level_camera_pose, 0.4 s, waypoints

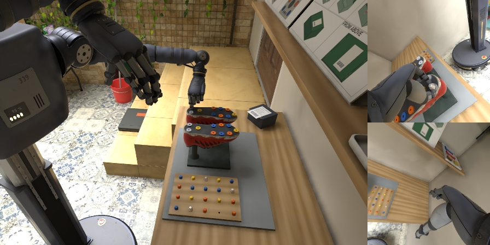R -104 231 415, 0 100 0, 89 0 -45, 96, tips 15 -12 123, 21 106 124, 4 106 125, -13 107 122, -28 104 102. L 44 625 944, 0 100 0, 24 0 97, 10, tips 16 -29 124, 16 -62 126, 7 -45 63, -10 -43 56, -22 -42 51. Base. Camera 843, 0 61 79, 100 0 0
R474558354500600500589500455096t500500500i500500500m500500500r500500500l500500500 L511656486500600500524500597010t500500500i500500500m500500500r500500500l500500500 B500500500

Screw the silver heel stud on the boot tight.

L511656486500600500448500586012t499501500i500496500m499501510r500503508l501502507
